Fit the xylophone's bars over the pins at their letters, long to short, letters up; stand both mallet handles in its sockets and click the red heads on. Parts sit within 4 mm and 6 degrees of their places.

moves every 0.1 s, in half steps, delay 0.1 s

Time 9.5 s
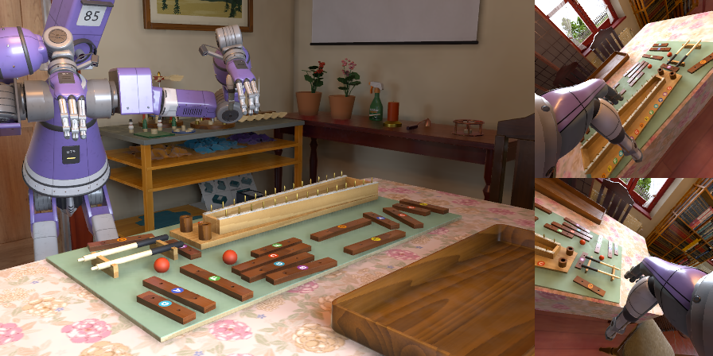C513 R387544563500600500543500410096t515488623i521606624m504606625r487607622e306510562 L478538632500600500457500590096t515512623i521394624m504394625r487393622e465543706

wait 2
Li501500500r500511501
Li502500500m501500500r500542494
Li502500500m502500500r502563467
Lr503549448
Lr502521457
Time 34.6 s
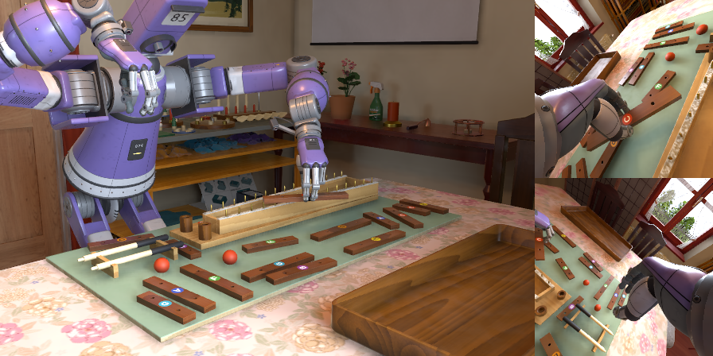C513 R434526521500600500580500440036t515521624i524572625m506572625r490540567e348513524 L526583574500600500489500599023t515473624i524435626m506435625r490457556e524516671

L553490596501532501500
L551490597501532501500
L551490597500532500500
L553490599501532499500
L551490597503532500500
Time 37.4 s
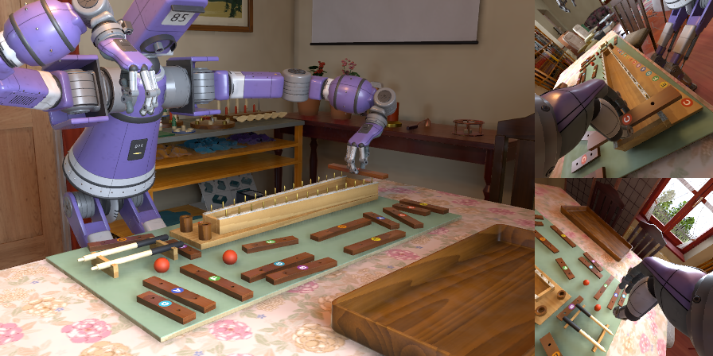C513 R434526521500600500580500440036t515521624i524572625m506572625r490540567e348513524 L567586651501600500573499569023t514473624i524435626m506434625r490457556e520526688

L500512500
L500512500
L500510500
L500510500
L500510500
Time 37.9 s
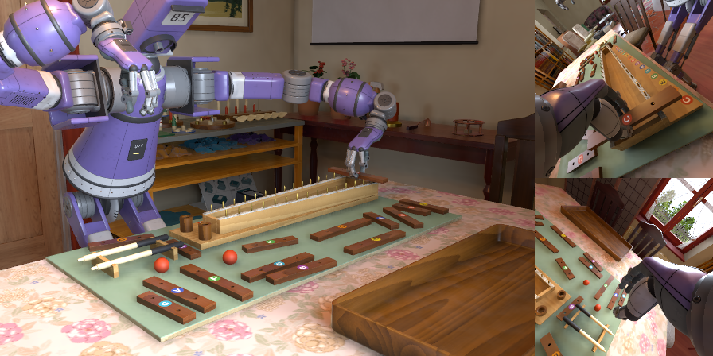C513 R434526521500600500580500440036t515521624i524572625m506572625r490540567e348513524 L567589651500600500573499569023t514473624i524435626m506434625r490457556e520527688

L500506500
hold
hold
L500502500t501493499i500504499m500504499
Lt500498500i500501500m500501500
Lt500501500i500499500m500499500
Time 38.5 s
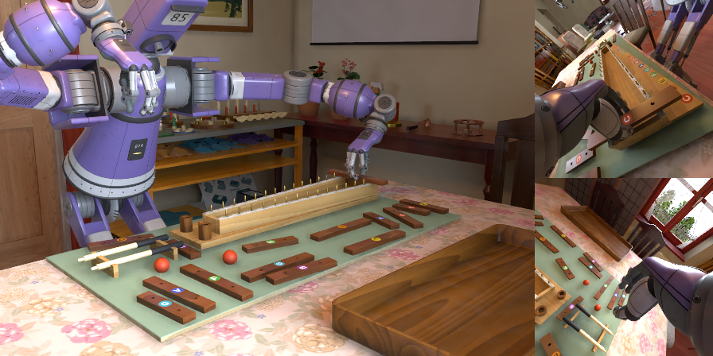C513 R434526521500600500580500440036t515521624i524572625m506572625r490540567e348513524 L567590651501600500573499569024t514474624i524435626m507434626r490457556e520527688

Lt500501500i500498500m500498500
Lt500501500i500498500m500498500
Lt500502500i500497500m500497500
Lt500504500i500496500m500496500
Lt500503500i500496500r500501503
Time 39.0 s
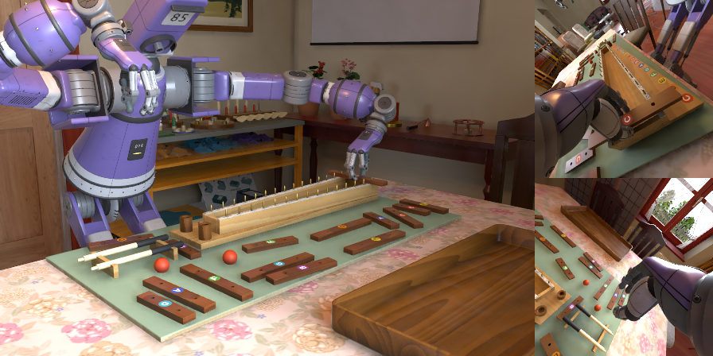C513 R434526521500600500580500440036t515521624i524572625m506572625r490540567e348513524 L567590651501600500573499569030t514476624i524431626m507431626r490457556e520527688

Lr500501505
Lt501500500i500499500r500501505
L500486500t501501500m500499500r500501506e499486501
L500468500500498500500r500501505
L500456489500488500500
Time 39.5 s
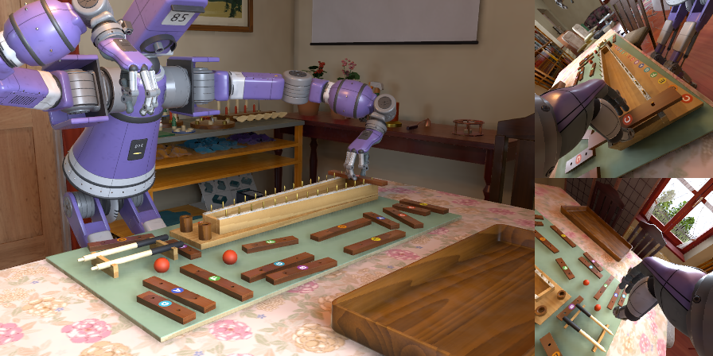C513 R434526521500600500580500440036t515521624i524572625m506572625r490540567e348513524 L567588651501600500572499569035t515478624i524428626m507428626r490459563e520525688

L501454476500476500500
L501470455500468500500r500500501
L503492435500464500500
L505508425500464500500
L504514422499462501500
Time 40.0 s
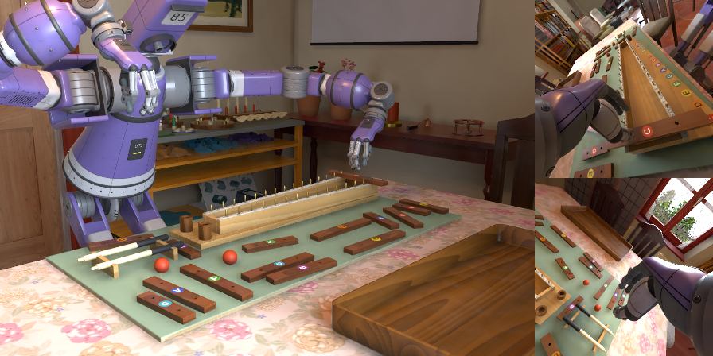C513 R434526521500600500580500440036t515521624i524572625m506572625r490540567e348513524 L567581639500600501552499585036t515479624i524428626m507427626r490460566e520523690

L502514425499462501500
L500516424499462499500
L497516424499464499500
L493516425499464499500e505494489
L488516425500462500500e505488486
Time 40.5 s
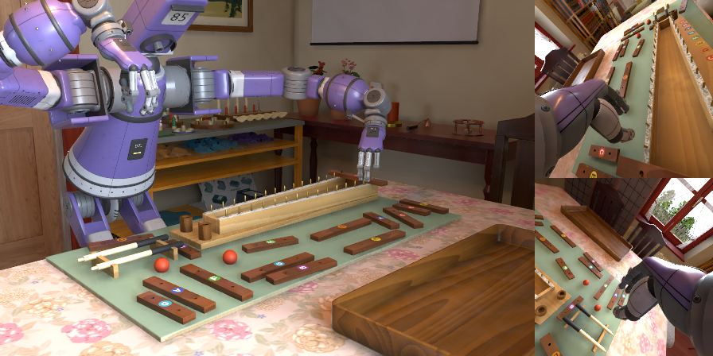C513 R434526521500600500580500440036t515521624i524572625m506572625r490540567e348513524 L567585619500600501520499598036t515479624i524428626m507427626r490460566e521523687

L485514426499462499500
L479514426499462499500
L476516429500462500500
L472516430500464500500
L467514433500464500500
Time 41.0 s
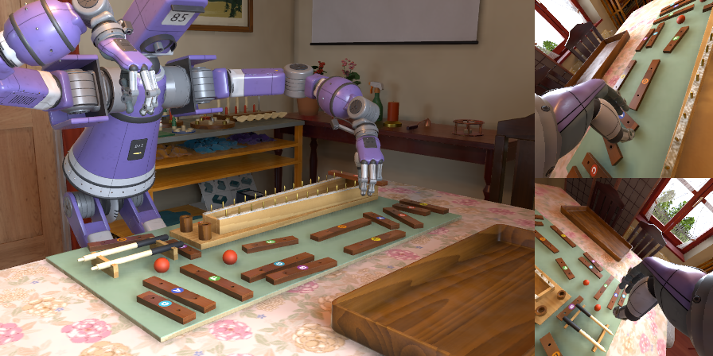C513 R434526521500600500580500440036t515521624i524572625m506572625r490540567e348513524 L562589599500600501485499599036t515479624i524428626m507427626r490460566e522521681

L464514436500462500500
Re500500500 L462514435499462499500e507490457
L461514436497462500500e506506456
L461516436499462501500
L465518440500464500500
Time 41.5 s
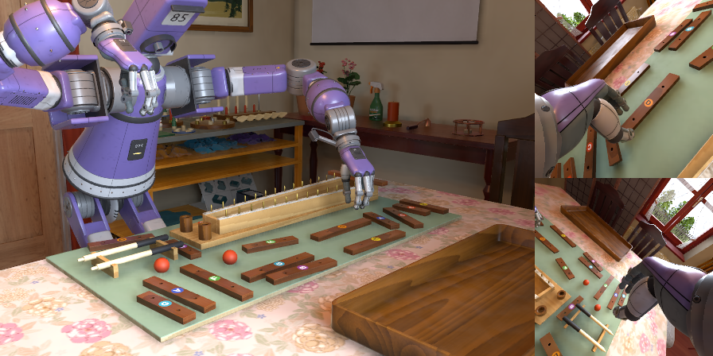C513 R434527521500600500580500440036t515521624i524572625m506572625r490540567e349513524 L552593581499600501452499588036t515479624i524428626m507427626r490460566e524519669

L468520446499466499500
L479526467499474499500
L493528488499484499500
L500520497500492500500
L500508500
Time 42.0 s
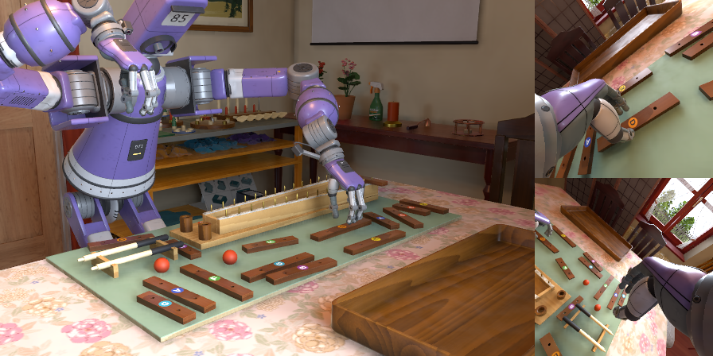C513 R434526521500600500580500440036t515521624i524572625m506572625r490540567e349513524 L546599571500600500433500575036t515479624i524428626m507427626r490460566e525522659

hold
hold
hold
L500510500
L500520500
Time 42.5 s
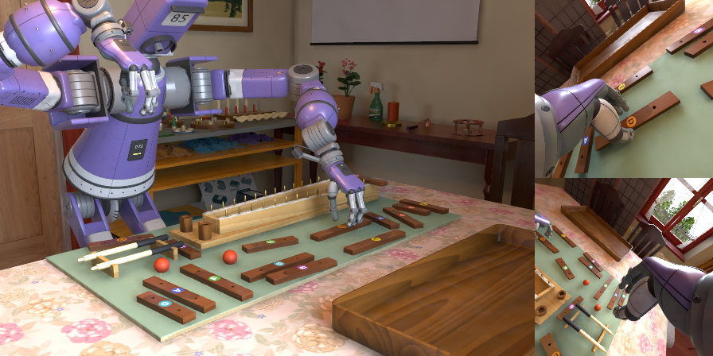C513 R434526521500600500580500440036t515521624i524572625m506572625r490540567e349513524 L546601571500600500433500574036t515479624i524428626m507427626r490460566e525522659

L500520500
L500514500t500497500i500504500m500504500
L500510500t500495500i500506500m500506500
Lt500495500i500506499m500506499
Lt500496500i500507499m500506499
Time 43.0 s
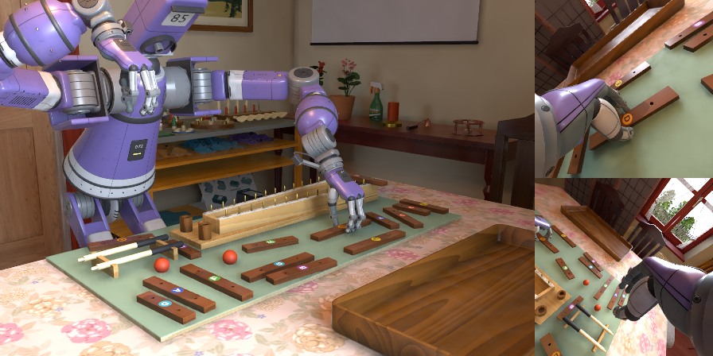C513 R434526521500600500580500440036t515521624i524572625m506572625r490540567e349513524 L546604571500600500433500574027t515475624i524433626m507433626r490460566e525524658

Lt500499500i500506500m500506500
Li499500500m500501500
Lt500493498i499500499m500501499r500500499
L500498500500498500500t501488497i499502499m499502498r500500497
L500484500500496500500t501487497i499505499m499504498e500488500
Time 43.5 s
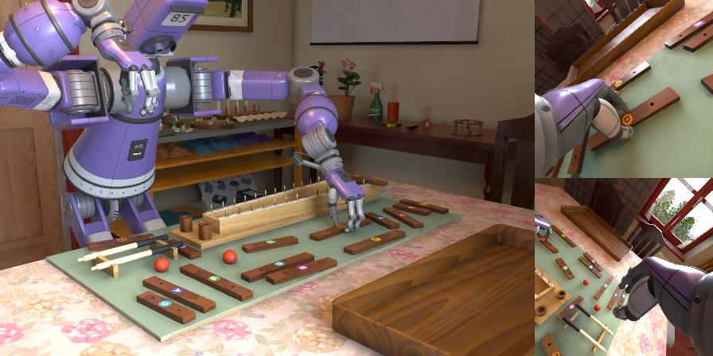C513 R434526521500600500580500440036t515521624i524572625m506572625r490540567e349513524 L546604571500600500433500574024t515474624i524434625m506434625r490459565e525524658

L500466500500494500500t501490498m500505498r500500497e499478507
L502448504500484500500t501490498i499507498m500506498r500500497e499470507
L503438511500472500500
L505436524500464500500i500506498r500500497
L505438535500462500500
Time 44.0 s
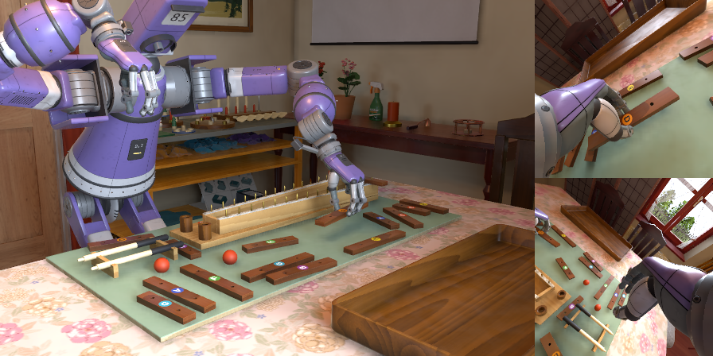C513 R434526521500600500580500440036t515521624i524572625m506572625r490540567e348513524 L547591574500600500420500560023t515474624i523435625m506435625r490459560e524518661

L507448551500462500500r500499497
L511464562500464500500
L514478567501464501500
L512488572501462501500i499505499r500499498e494490541
L511494573501462501500
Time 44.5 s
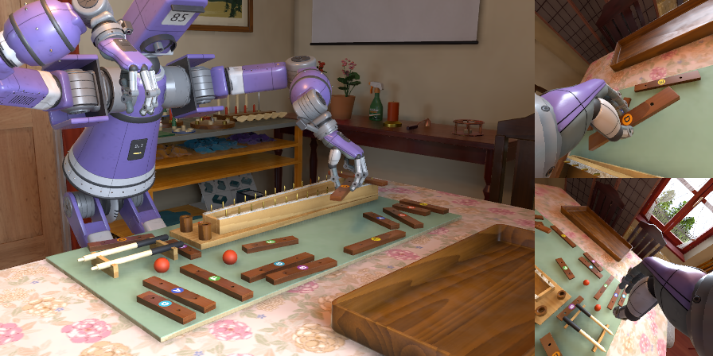C513 R434526521500600500580500440036t515521624i524572625m506572625r490540567e348513524 L549582590500600499404500528023t515474624i524435625m506435625r490458557e523515672

L514496573500462500500
L514498573500462500500
L512498575503464500500
L512496575503464500500
L514498573500462500500
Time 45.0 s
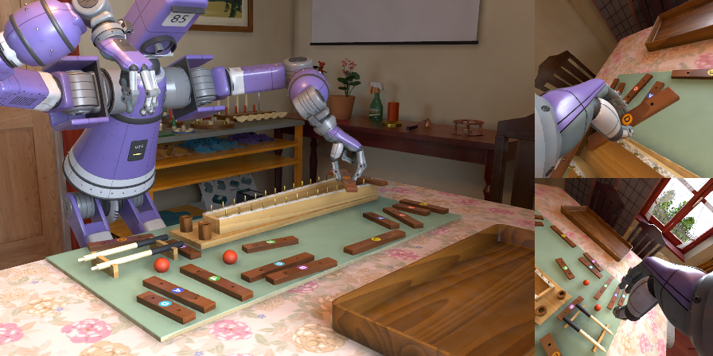C513 R434526521500600500580500440036t515521624i524572625m506572625r490540567e349514524 L553581610500600500400500494023t515474624i524435625m506435625r490458556e521516683

L514498573500462500500e488500536
L514498573501462501500e488500536
L511498573501462501500
L512498572501464501500
L512496572501464499500
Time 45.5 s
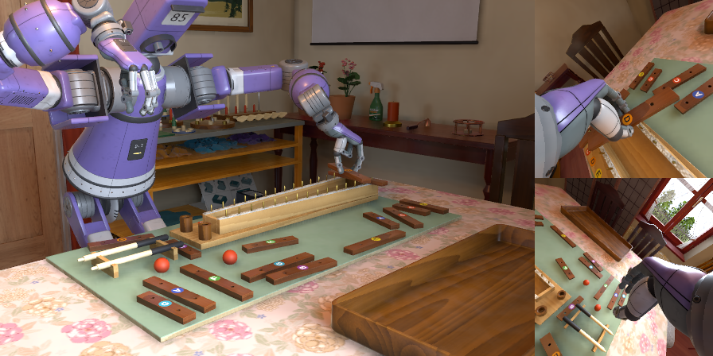C513 R434526521500600500580500440036t515521624i524572625m506572625r490540567e348513524 L556580630499600499409499459023t515474624i524435625m506435625r490458556e518518694

L512498572501464499500
L512504566500466500500
L512510558500468500500
L507518534501478501500
L502524515501486501500t500489497r500499500
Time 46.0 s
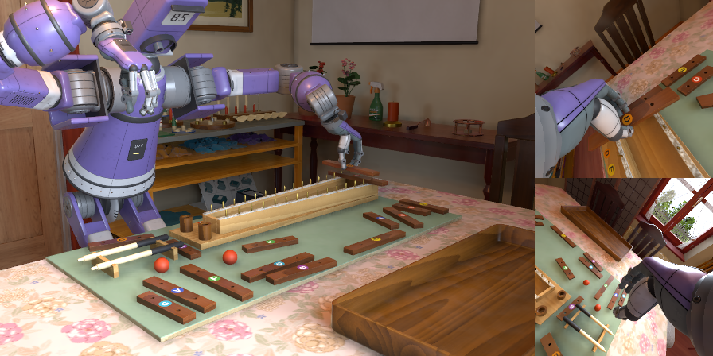C513 R434526521500600500580500440036t515521624i524572625m506572625r490540567e348513524 L559582646500600499425499434023t515474624i524435625m506435625r490458556e515521700

L499518501
L500508500501498499500
hold
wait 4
L499500499
L496502496500498500500
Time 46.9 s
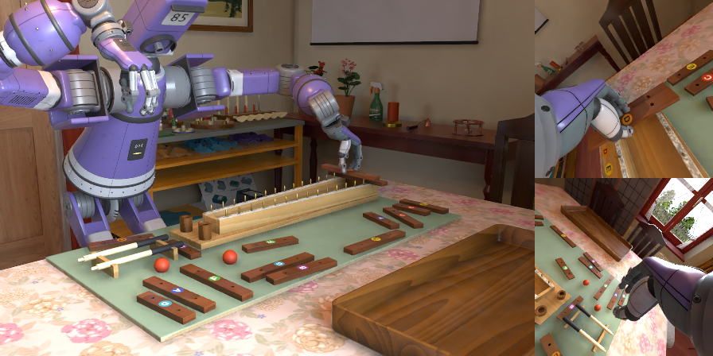C513 R434526521500600500580500440036t515521624i524572625m506572625r490540567e348513524 L559585647500600500427500432023t515473624i524435625m506435625r490457556e515522699

L496506496500496500500
L500510497
L500510500
L500510500
L500510500
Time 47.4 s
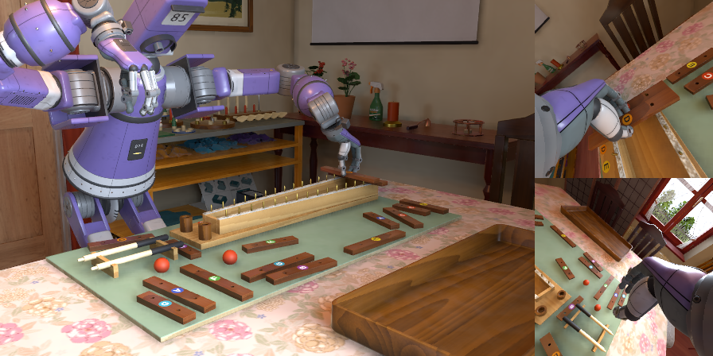C513 R434526521500600500580500440036t515521624i524572625m506572625r490540567e348513524 L559587646500600500428500431023t515473624i524435625m506435625r490457556e516522698

L500506500
hold
hold
L500502500t500493499i500504499m500504499
Lt500498500i500501500m500501500
Lt500501500i500499500m500499500
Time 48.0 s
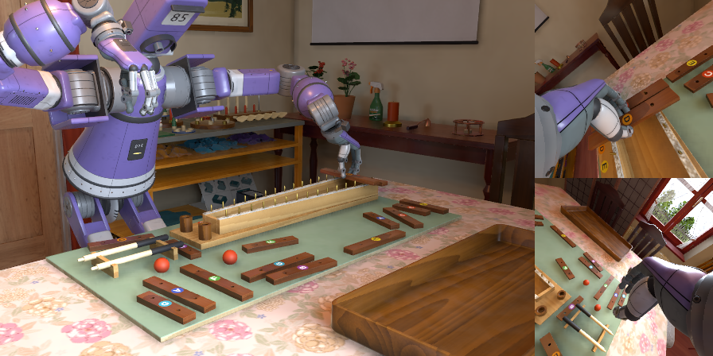C513 R434526521500600500580500440036t515521624i524572625m506572625r490540567e348513524 L559588646500600500428500431024t515474624i524435625m506435625r490457556e516522698

L500500500t500501500i500498500m500499500
Lt500501500i500498500m500498500
Lt500502500i500497500m500497500
hold
Lt500501500i500498500
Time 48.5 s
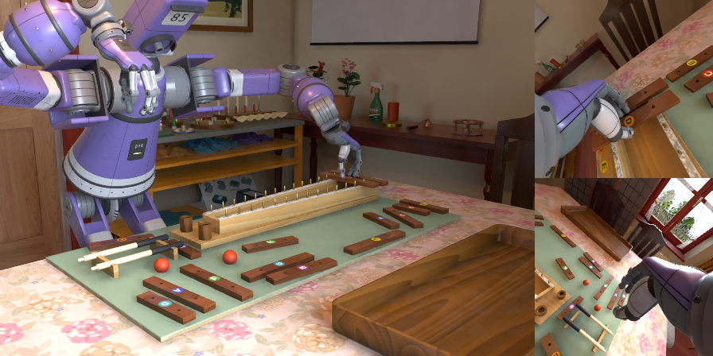C513 R434526521500600500580500440036t515521624i524572625m506572625r490540567e348513524 L559588646500600500428500431029t514476624i524432625m506432625r490457556e516522698

L500498500i500498500m500498500
L500482500500502500500t500501500i500496500m500496500
L500462497500506500500i500497500m500497500
L501452482500516500500i500498500m500498500r500502504
L502456463500526500500t501501500r500501505e501484493
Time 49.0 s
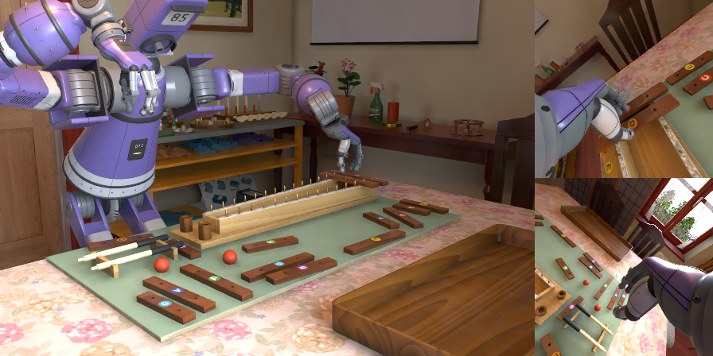C513 R434526521500600500580500440036t515521624i524572625m506572625r490540567e348513524 L559581644500600500424500435034t514478624i524428625m506428625r490457557e516521699

L504478440500532500500r500501505e509480476
L504502422500536500500r500501505e520484455
L504516414500538500500t500501500r500501505e521488448
L501516414499540501500r500501504
L501516414499540501500
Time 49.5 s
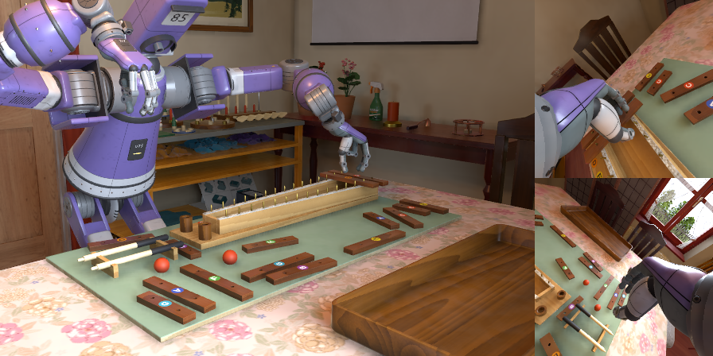C513 R434526521500600500580500440036t515521624i524572625m506572625r490540567e348513524 L560581624500600500407500464036t515479624i524428625m506428625r490459565e520517688

L504516414499538499500
L506516415499538499500
L503516415500538500500
L503516415500538500500e508492447
L503516415497538500500
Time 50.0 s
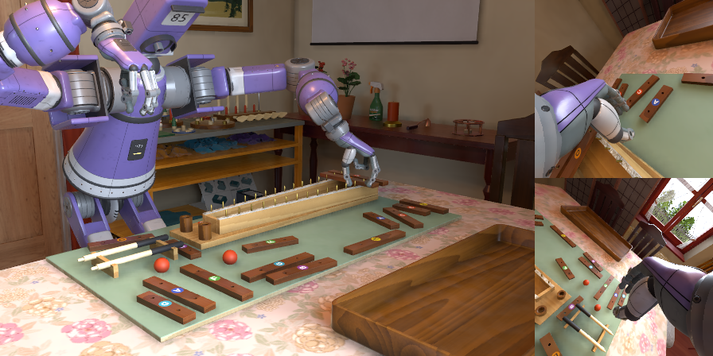C513 R434526521500600500580500440036t515521624i524572625m506572625r490540567e348513524 L560585601500600501400500500036t515479624i524428625m506428625r490460566e524516673

L503516415497538500500
L504518416499538499500
L504516414499538499500
L504516414500538500500
L504516414500540500500e496510436
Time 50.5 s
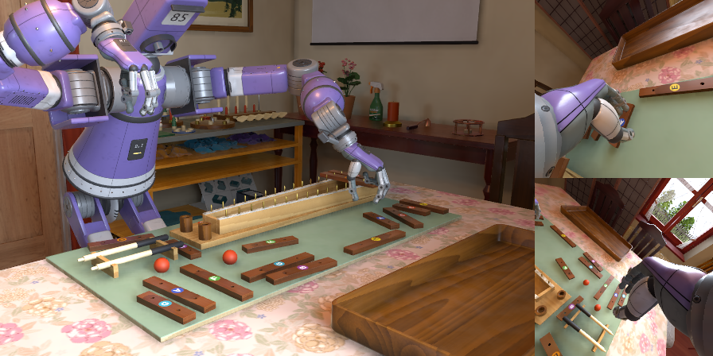C513 R434526521500600500580500440036t515521624i524572625m506572625r490540567e348513524 L561590577499600501407499536036t515479624i524428625m506428625r490460566e524519657

L504514416497538500500e494510439
L504514416497538500500e491516437
L504516414499538499500
L504520422499536499500
L505524431499534499500
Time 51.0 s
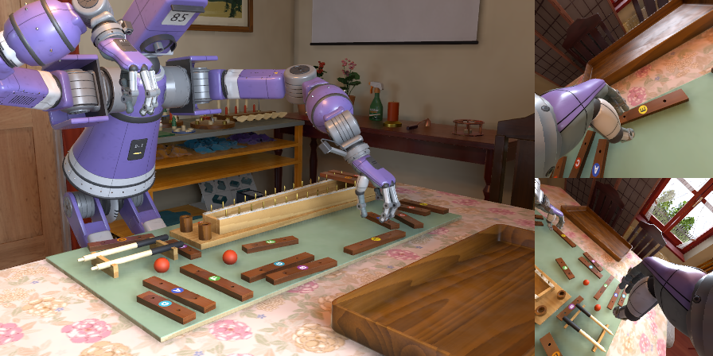C513 R434526521500600500580500440036t515521624i524572625m506572625r490540567e348513524 L562594554499600501425499567036t515479624i524428625m506428625r490460566e521524639

L504528457499524499500
L501530482499514499500
L500520497
L500506500499502501500
L501500501
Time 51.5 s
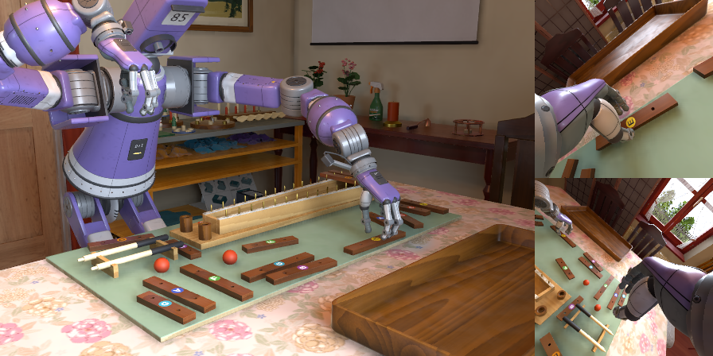C513 R434526521500600500580500440036t515521624i524572625m506572625r490540567e348513524 L562600548500600500435500576036t515479624i524428625m506428625r490460566e519530633

hold
hold
L501510501
L500520503501500499500
L499522501
L500516500t500497500i500503500m500503500
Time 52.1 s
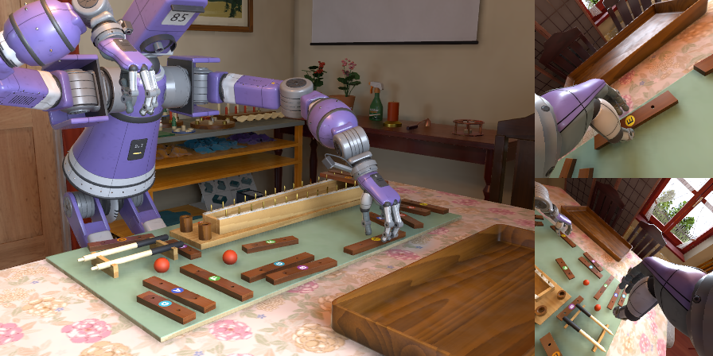C513 R434526521500600500580500440036t515521624i524572625m506572625r490540567e348513524 L563602549500600500435500576036t515479624i524428625m506428625r490460566e519531633

L500510500t500495500i500505500m500505500
L500504500m500505500
Lt500496500i500505500m500505500
Lt500496500i500505500m500505500
Lt500501500i500505500m500501500
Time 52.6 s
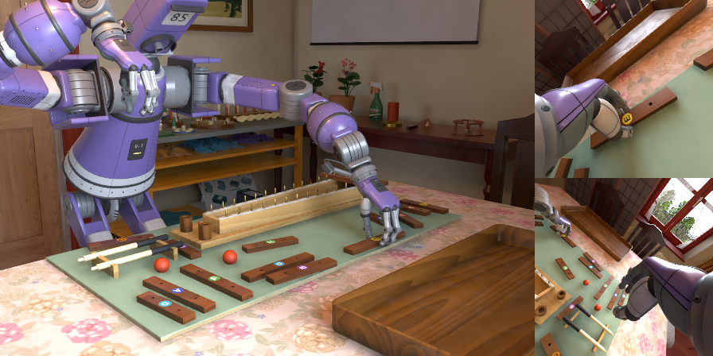C513 R434526521500600500580500440036t515521624i524572625m506572625r490540567e348513524 L563604549500600500435500576026t515474624i524433625m506434626r490460566e518532632

Lt500496499i500501499m500501499
L500498500t501491498i499502499m500503498r500500498
L500484500500502500500t501486497i499503499m500505498r500500497
L500464503500506500500t501488497i499504499r500500497
L498448517500516500500i499506498m499506498r500500497e514466535
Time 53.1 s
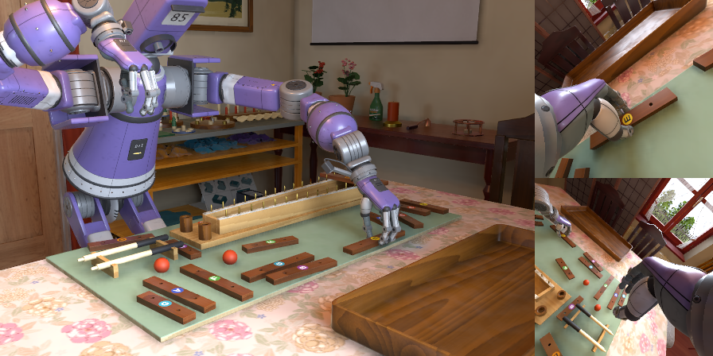C513 R434526521500600500580500440036t515521624i524572625m506572625r490540567e348513524 L563602549500600500436500576024t515473624i524434625m507434625r490460563e519531634

L495444534500528500500r500500497e520468554
L495454555500534500500r500500497e522476576
L493470572499536501500e520488590
L491478582499538501500r500499497e516496594
L491482582501538501500e509500585
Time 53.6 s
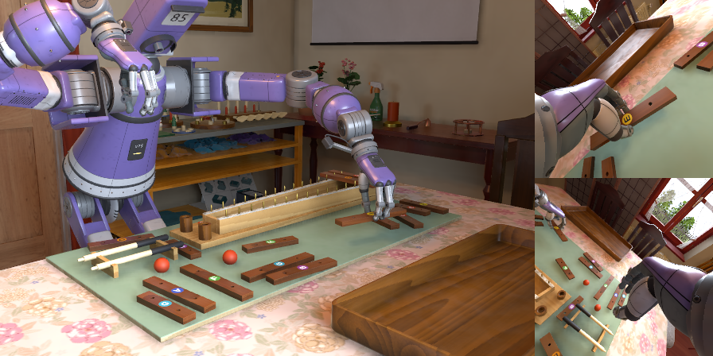C513 R434526521500600500580500440036t515521624i524572625m506572625r490540567e348513524 L561590562500600500459501591023t515473624i523434625m506435625r490460559e524525654

L490484584501536501500
L490482584500538500500i500505499r500499498
L490484584500538500500
L490484584501538501500
L490484584500536503500
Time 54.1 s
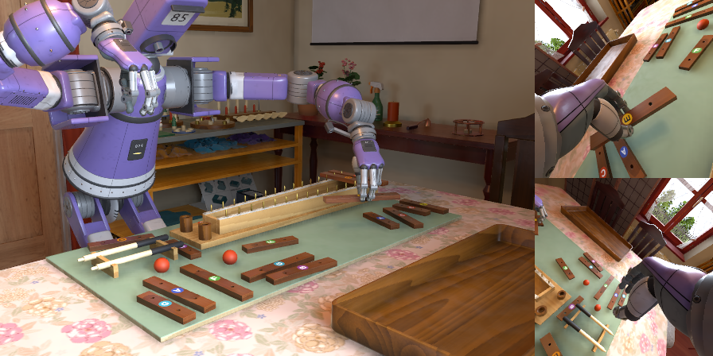C513 R434526521500600500580500440036t515521624i524572625m506572625r490540567e348513524 L559586584501600500492500600023t515473624i524434625m506435625r490458556e524526674

L490482581500536503500
L491484582501538501500
L491484582501538501500
L490482584501536501500e486492544
L490484581501536501500e486488539
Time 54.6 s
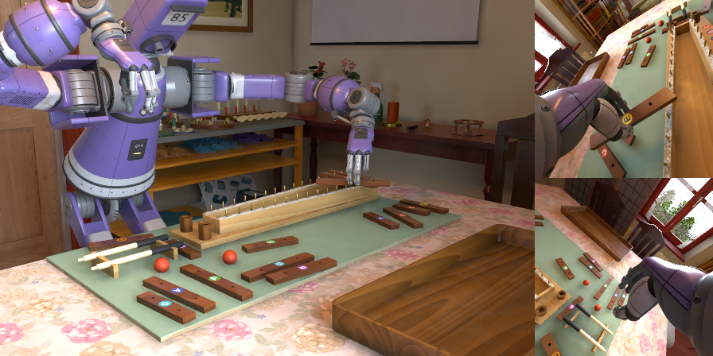C513 R434526521500600500580500440036t515521624i524572625m506572625r490540567e348513524 L556581607501600500526500596023t515473624i524434625m506435625r490458556e520526688

L493482581501536501500
L491484582501536501500
L490486584501538501500
L491492582501538501500t499489498i499506499r500499500
L495512564501532501500
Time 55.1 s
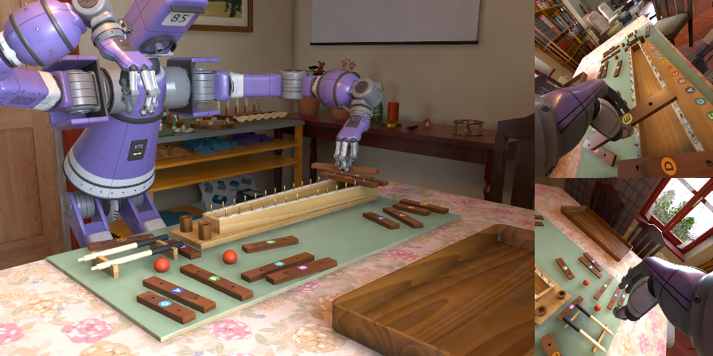C513 R434526521500600500580500440036t515521624i524572625m506572625r490540567e349513524 L553577629501600499557500582023t515473624i524434625m506435625r490458556e517525697

L495532547501528501500
L497538527500520500500
L499534510500514500500
L500520500t502488497
L500508500503502500500
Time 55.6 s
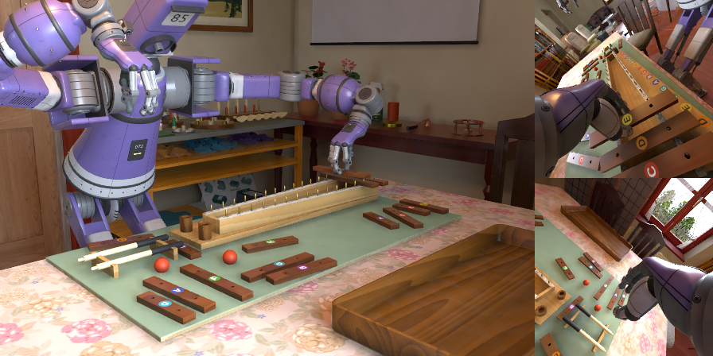C513 R434526521500600500580500440036t515521624i524572625m506572625r490540567e349513524 L552584637500600499573500569023t514473625i523435625m506435625r490457556e517527696

hold
hold
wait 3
L501502499
L504504501502500504500
L503506503
